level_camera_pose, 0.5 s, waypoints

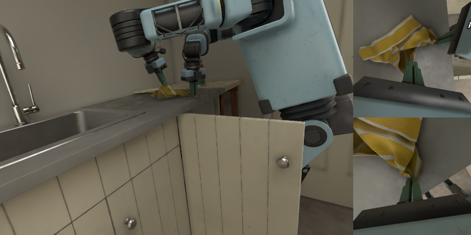R 68 139 900, -6 99 12, 86 -1 52, 5. L -69 72 912, 30 93 22, 59 1 -81, 2. Base. Camera 1064, -3 26 96, 99 12 0
R517535475494599512586499552005 L483518478530593522559501419002 B500500500

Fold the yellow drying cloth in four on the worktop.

R517534476493599512584499555000 L483517478530592523560500420004
